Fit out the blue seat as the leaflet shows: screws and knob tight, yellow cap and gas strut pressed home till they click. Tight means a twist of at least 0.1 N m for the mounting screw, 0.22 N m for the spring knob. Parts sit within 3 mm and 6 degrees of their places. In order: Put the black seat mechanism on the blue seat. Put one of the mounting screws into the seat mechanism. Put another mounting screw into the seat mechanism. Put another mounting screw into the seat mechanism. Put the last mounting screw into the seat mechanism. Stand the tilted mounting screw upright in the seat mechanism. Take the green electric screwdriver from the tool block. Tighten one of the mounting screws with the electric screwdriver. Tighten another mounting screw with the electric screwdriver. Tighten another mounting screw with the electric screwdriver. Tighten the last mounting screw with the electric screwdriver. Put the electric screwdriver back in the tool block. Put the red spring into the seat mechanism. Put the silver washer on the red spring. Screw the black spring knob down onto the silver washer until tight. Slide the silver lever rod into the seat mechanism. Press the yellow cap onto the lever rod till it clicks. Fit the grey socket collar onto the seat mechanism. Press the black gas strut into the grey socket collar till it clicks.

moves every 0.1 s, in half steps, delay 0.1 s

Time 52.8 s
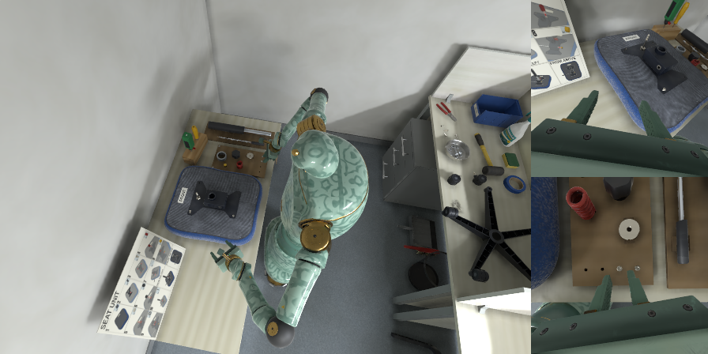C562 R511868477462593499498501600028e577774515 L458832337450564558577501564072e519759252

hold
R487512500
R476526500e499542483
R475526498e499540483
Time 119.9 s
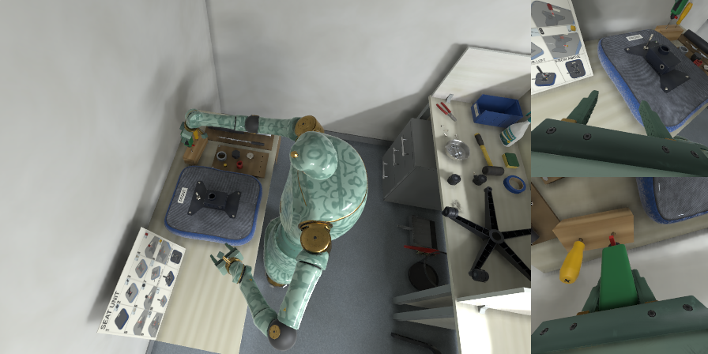C562 R400833485458590510479501402042e495786477 L458832333449564557575501566072e521759250

R502526499
R502512499
hold
hold
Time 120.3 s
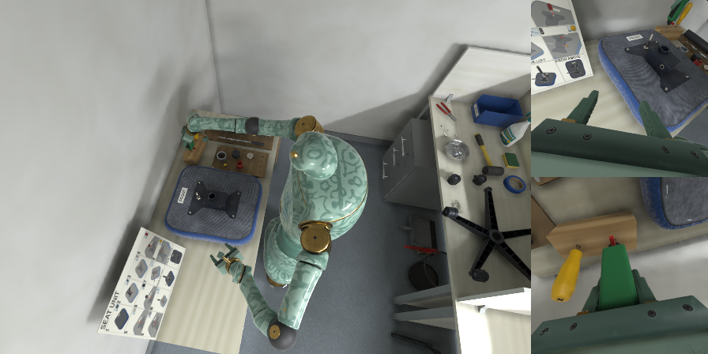C562 R400838485458590510479501402042e495786476 L458832333449564557575501566072e521759250

hold
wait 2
Le486484504
Le476474509
L501498502e477474508
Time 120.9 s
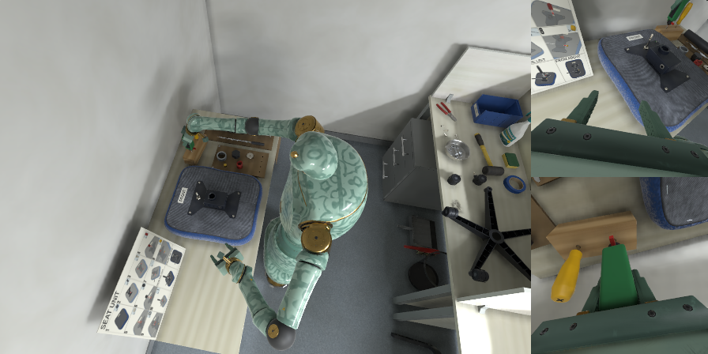C562 R400838485458590510479501402042e495787476 L458832333449564557575502566072e519756251

Le479474508
L503500501e479474508
Le476474511
Le474472515
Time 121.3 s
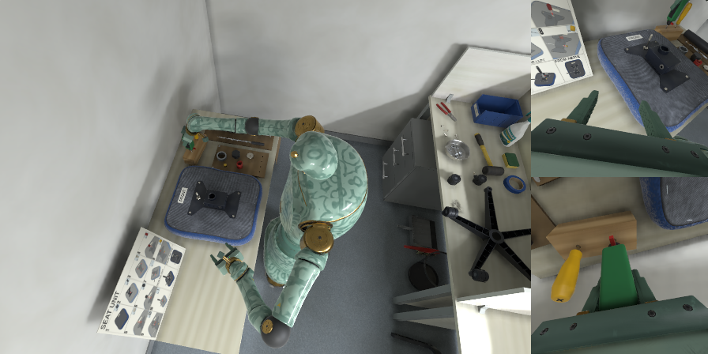C562 R400838485458590510479501402042e495786476 L458832333449564557575502566072e514751253

R502496499500500500533 Le475472514
R502498499 L495502494499510498500
L485504483494524496500
R503482501 L480506485491530495500
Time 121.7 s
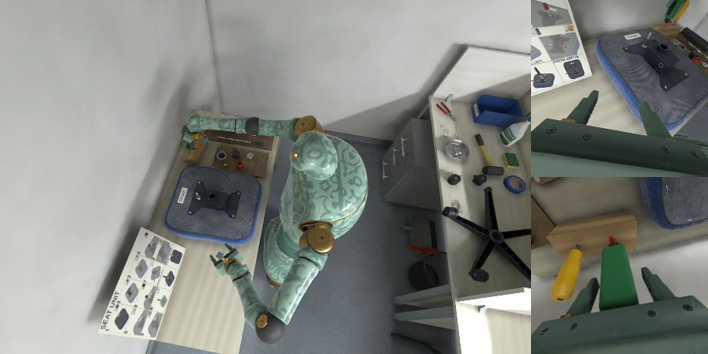C562 R400838485458590510479501402075e495787476 L457832332452565559579502562072e511747255

R506456499 L474508497494532496460
R511440499 L475510507494532496460
R513434499 L480510509495534498460
R510434498 L479510512495536498468
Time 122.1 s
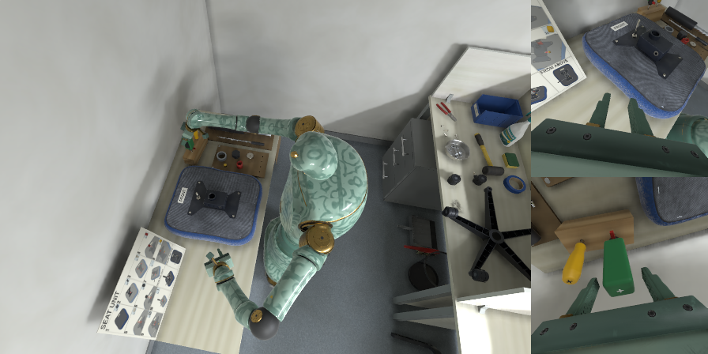C562 R401828485458590510479501402075e496786478 L451834332470570565592502540018e506746258

R510434498 L476512515496538497500e470528525
R528454494507484501500 L475512518499536498500
R557484489516462501483 L477512517499536498500
R571506487526440499500 L479508521500538500500
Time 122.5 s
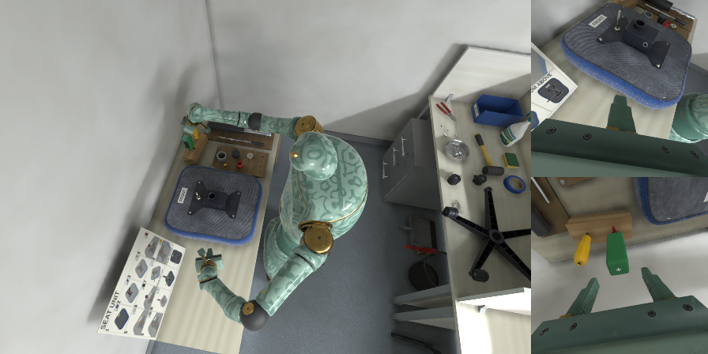C562 R409816483456589510492507401058e502787485 L445837336493572569600501509000e497753266

R563518488535426499500 L483508519502536499500
R560526487539418499500 L484510518504534498500
R563530484542416500500 L485510520504532498500
R570532485544418499500 L494506529504532500500
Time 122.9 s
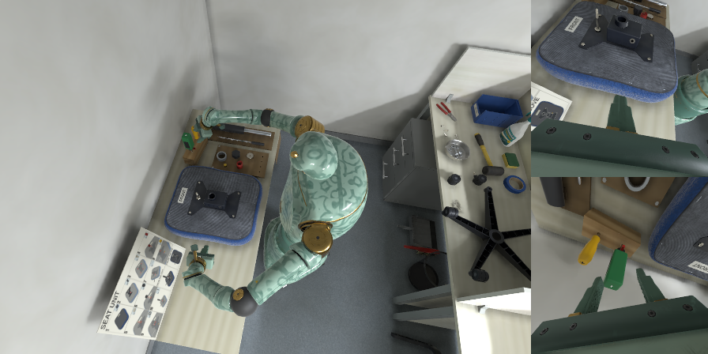C562 R422821480450586508547535419058e517791496 L441839340513570570598500482000e488759277

R575534485545418501500 L506504537506532499500
R576536484547418500500 L509500529504524500500
R578536483547418502500 L507500514502512499500
R577534481547420502500
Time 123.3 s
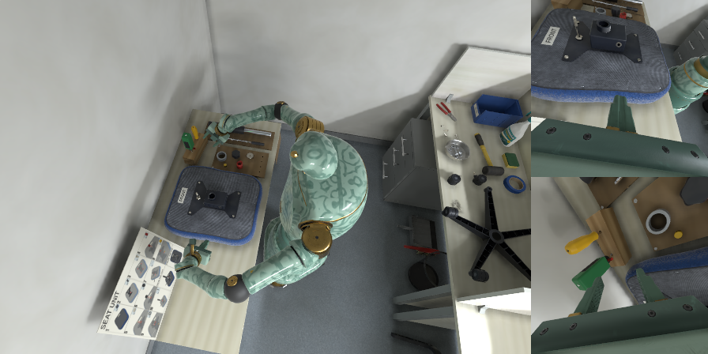C562 R437828478445584506578553467058e530789504 L442840346525568569594500465000e484762284

R576534482550422503500
R574536483550424503500
R575534485553424504500
R575532485554426506500
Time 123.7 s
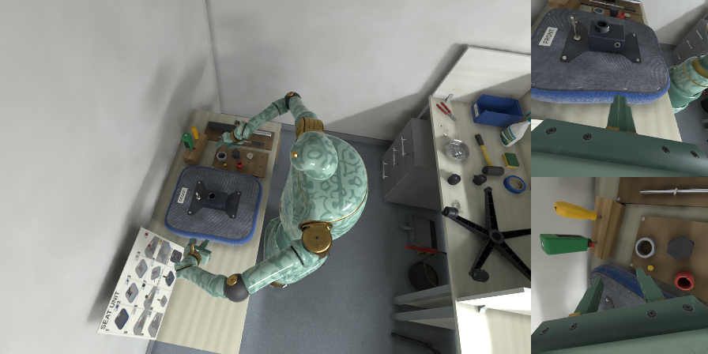C562 R453835474440580504575555537058e544781512 L442840346526568569594500465000e484762285

R572532484554428506500
R568530484557428504500
R559528485557430504500
R560528487551436505500
